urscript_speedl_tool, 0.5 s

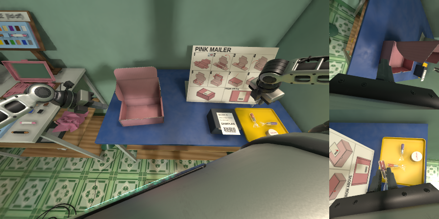R 451 403 335, 46 87 14, 29 0 -96, 15. L -289 422 312, 52 78 34, 82 -57 7, 0. Base. Head -19 55. Camera 1312, 0 82 57, 100 0 0

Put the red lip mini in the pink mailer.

speedl(in_tool([-0.234, -0.109, -0.124, 0.43, 0.01, -0.80]), a=5) # right
rq_move(254) # right
speedl(in_tool([0.000, 0.000, 0.000, 0.00, 0.00, 0.00]), a=5) # left
rq_move(255) # left
set_base([0.000, 0.000, 0.000])
set_head([0.00, 0.00])
